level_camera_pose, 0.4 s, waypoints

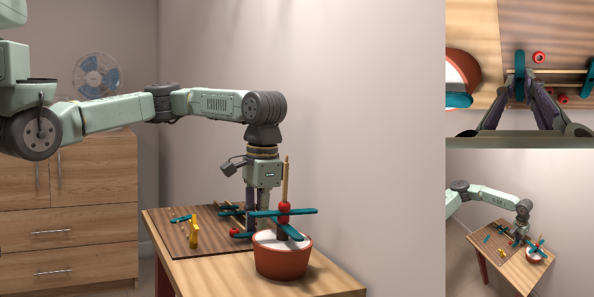R 83 322 872, 0 100 0, -32 0 95, 18. Base. Camera 353, 0 18 98, 100 -3 0
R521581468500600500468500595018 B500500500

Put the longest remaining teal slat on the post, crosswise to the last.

R521575468500600500461500592008
